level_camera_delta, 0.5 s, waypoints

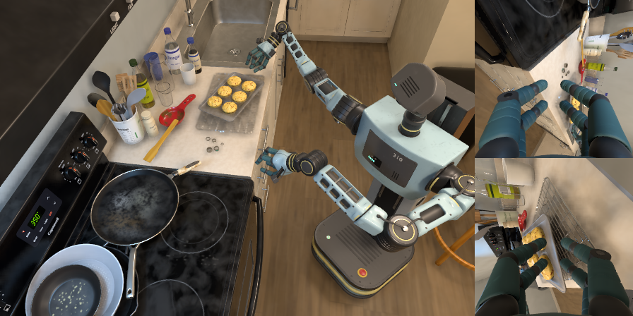R -7 1005 1377, -71 56 -43, 47 83 30, 20, tips 19 -18 131, 19 18 131, -19 18 131, -19 -18 131. L 21 962 748, -67 56 48, -46 -83 33, 18, tips 19 17 131, 19 -17 131, -19 -17 131, -19 17 131. Camera 2001, -6 78 63, 100 8 0

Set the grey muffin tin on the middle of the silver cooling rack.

R545453497500500500501t500500500i500500500m500501500r500499500 L500500500500500500499t500500500i500500500m500501500r500500500
